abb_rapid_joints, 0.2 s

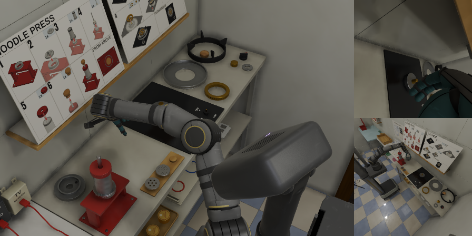R joints -130 -47 -121 73 -80 79 64, 545 -237 214, -25 -16 -95, 55 -83 -1, 54, tips 12 6 105, 18 73 106, 4 73 105. Torso joints 537. Base. Camera -104 538 1186, 36 -63 -69, -87 -50 0
MoveAbsJ [-129.9,-47.2,-121.1,73.0,-80.1,79.1,64.1], vmax, fine, tool0;
g_MoveTo 54.1;
Set_thumb [12.5,6.0,104.8];
Set_index [17.6,72.7,105.6];
Set_middle [3.7,72.9,105.4];
Set_torso [537.3];
Set_base [0.0,0.0,0.0];

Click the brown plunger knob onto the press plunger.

MoveAbsJ [-127.4,-50.3,-121.9,75.0,-84.5,70.5,56.5], vmax, fine, tool0;
g_MoveTo 54.4;
Set_thumb [12.6,5.7,104.8];
Set_index [17.6,73.3,105.6];
Set_middle [3.7,72.7,105.4];
